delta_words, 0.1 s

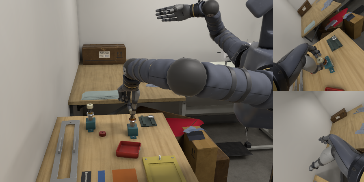R 118 84 1347, -96 17 -20, -20 4 98, 96, tips 15 -12 123, 21 106 124, 4 106 125, -13 107 122, -28 104 102. L -11 438 1022, 0 100 0, 19 0 -98, 28, tips 15 -25 124, 23 -69 125, 6 -68 125, -10 -40 66, -22 -39 59. Base. Camera 545, 0 33 94, 100 -1 0

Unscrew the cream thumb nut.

R away 1 L right 0 cw 20t500500500i501501500m500500500r500500501l500500500 B500500500
